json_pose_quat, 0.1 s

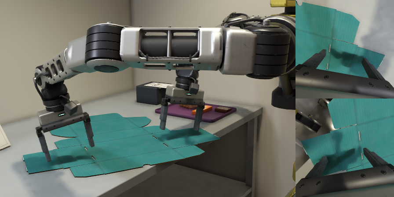R 377 -77 42, 10 15 -98, 57 80 18, 110. L 554 233 39, -11 -14 -98, 58 80 -18, 110. Base. Camera -148 971 406, 51 -83 -23, -86 -52 -3
{"right": {"position": [0.377, -0.077, 0.042], "rotation": [0.023, 0.305, 0.948, 0.086], "gripper": 0.110}, "left": {"position": [0.554, 0.233, 0.039], "rotation": [0.029, -0.306, -0.948, 0.084], "gripper": 0.110}, "base": [0.000, 0.000, 0.000]}

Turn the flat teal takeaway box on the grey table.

{"right": {"position": [0.377, -0.077, 0.028], "rotation": [0.026, 0.303, 0.949, 0.087]}, "left": {"position": [0.554, 0.233, 0.027], "rotation": [0.028, -0.305, -0.948, 0.084]}}
